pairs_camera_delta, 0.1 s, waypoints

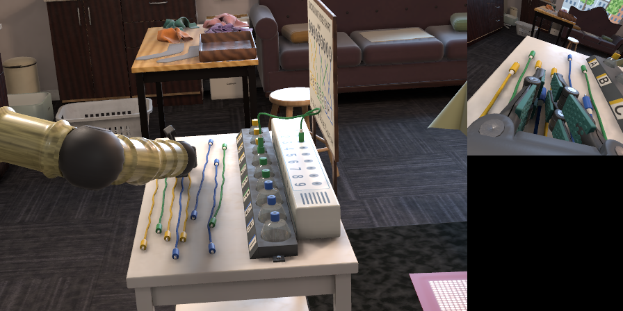R -136 6 2050, -1 0 100, 100 -8 1, 13. Base. Camera 1515, -6 -94 -33

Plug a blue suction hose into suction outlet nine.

position x=+5 y=-32 z=-19 rotation rx=-3.6 ry=-1.7 rz=-3.7 grip=-13 | base forward=+0 left=+0 turn_left=+0.0
